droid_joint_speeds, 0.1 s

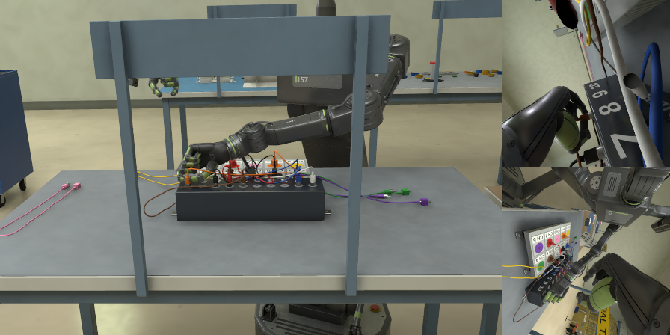R joints 90 92 -87 93 -24 83 27, 394 -368 272, 65 57 -51, -65 76 1, 13, tips 15 27 124, 15 66 125, 6 43 74, -10 40 66, -22 39 59. L joints 69 2 -95 68 -6 -27 13, 624 -163 94, 92 -4 -40, 2 100 -6, 0, tips 12 -37 105, 18 -58 109, 7 -45 62, -10 -44 56, -22 -43 50. Torso joints 455. Base. Camera 1660 532 530, -85 -42 -31, -44 90 -2

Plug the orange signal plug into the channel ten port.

[0.00, 0.00, 0.00, 0.00, 0.00, 0.00, 0.00, 0.87, 0.000, 0.000, 0.000, 0.000, 0.000, 0.000, 0.000, 0.000, 0.000, 0.000, 0.000, 0.000, 0.000, 0.000, 0.000, 0.00, 0.00, 0.00, 0.00, 0.00, 0.00, 0.00, 1.00, 0.000, 0.000, 0.000, 0.000, 0.000, 0.000, 0.000, 0.000, 0.000, 0.000, 0.000, 0.000, 0.000, 0.000, 0.000, 0.000, 0.000, 0.000, 0.00]
